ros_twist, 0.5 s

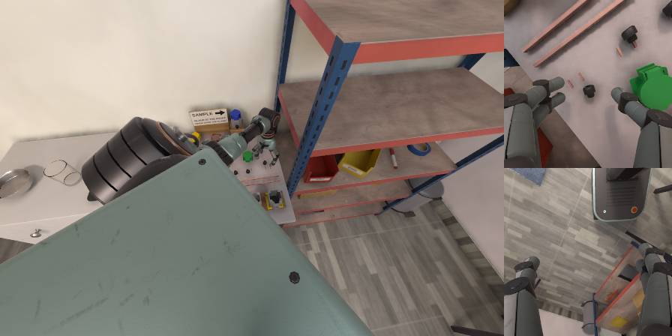R 182 -255 99, 0 0 -100, 0 100 0, 126, tips 0 -75 146, 12 74 147, -12 74 147. L 475 427 47, -12 -12 -98, -40 91 -6, 61, tips 0 40 145, 12 -39 146, -12 -39 147. Base. Head 51 57. Camera 95 55 795, 34 42 -84, 78 -63 0

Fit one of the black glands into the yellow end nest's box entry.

right_twist: {linear: {x: 0.000, y: 0.000, z: 0.000}, angular: {x: 0.00, y: 0.00, z: 0.00}}
right_gripper: {position: 0.126}
right_thumb: {thumb_x: 0.000, thumb_y: 0.000, thumb_z: 0.000}
right_index: {index_x: 0.000, index_y: 0.000, index_z: 0.000}
right_middle: {middle_x: 0.000, middle_y: 0.000, middle_z: 0.000}
left_twist: {linear: {x: 0.000, y: -0.001, z: -0.014}, angular: {x: 0.00, y: 0.00, z: 0.00}}
left_gripper: {position: 0.038}
left_thumb: {thumb_x: 0.000, thumb_y: -0.025, thumb_z: 0.000}
left_index: {index_x: 0.000, index_y: 0.025, index_z: 0.000}
left_middle: {middle_x: 0.000, middle_y: 0.025, middle_z: 0.000}
cmd_vel: {linear: {x: 0.000, y: 0.000}, angular: {z: 0.000}}
head: {pan: 0.00, tilt: 0.00}
